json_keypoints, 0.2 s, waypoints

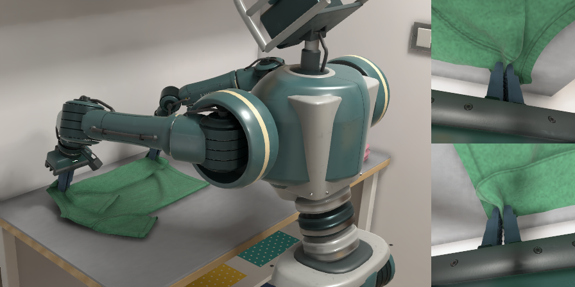R 657 -152 828, 34 1 -94, -1 100 0, 5. L 657 174 831, 34 0 -94, 0 100 0, 3. Base. Camera -604 983 1545, 62 -69 -37, -74 -67 4
{"right": {"points": [616.4, -152.7, 941.1, 657.2, -164.5, 828.2, 657.0, -139.3, 828.3]}, "left": {"points": [616.6, 174.4, 944.1, 657.0, 185.7, 831.1, 657.1, 162.5, 831.2]}, "base": [0.0, 0.0, 0.000]}

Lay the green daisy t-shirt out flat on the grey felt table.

{"right": {"points": [630.2, -152.6, 936.4, 669.9, -166.0, 823.1, 669.7, -138.4, 823.1]}, "left": {"points": [631.4, 174.7, 940.6, 670.2, 185.5, 827.0, 670.3, 163.9, 827.0]}, "base": [-0.3, 0.0, 0.000]}
